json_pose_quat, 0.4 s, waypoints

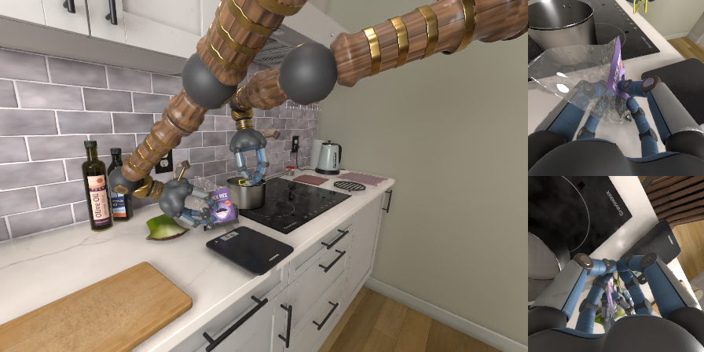R 709 -29 172, -27 -8 -96, -37 93 3, 3, tips 0 -9 173, 11 0 171, 5 14 175, -15 -6 175. L 765 111 70, -9 -89 -45, -70 -26 66, 28, tips 0 17 178, 9 -3 176, 0 -31 178, -38 2 178. Camera 26 402 391, 80 -55 -25, -56 -83 4
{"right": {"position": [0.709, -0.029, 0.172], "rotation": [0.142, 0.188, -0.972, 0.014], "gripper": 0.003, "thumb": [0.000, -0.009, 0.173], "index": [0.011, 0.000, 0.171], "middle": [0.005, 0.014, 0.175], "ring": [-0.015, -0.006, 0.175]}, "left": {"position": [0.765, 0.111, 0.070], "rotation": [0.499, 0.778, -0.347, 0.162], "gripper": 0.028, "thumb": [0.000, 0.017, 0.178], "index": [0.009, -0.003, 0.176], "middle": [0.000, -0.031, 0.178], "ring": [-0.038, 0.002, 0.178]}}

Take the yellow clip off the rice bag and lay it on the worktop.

{"right": {"position": [0.665, -0.023, 0.162], "rotation": [0.124, 0.051, -0.991, 0.027], "gripper": 0.000, "thumb": [0.000, 0.003, 0.165], "index": [-0.006, 0.000, 0.160], "middle": [0.000, -0.011, 0.157], "ring": [0.009, -0.002, 0.159]}, "left": {"position": [0.766, 0.111, 0.071], "gripper": 0.014, "thumb": [0.000, 0.010, 0.173], "index": [0.001, 0.000, 0.170], "middle": [0.000, -0.019, 0.172], "ring": [-0.024, 0.000, 0.173]}}
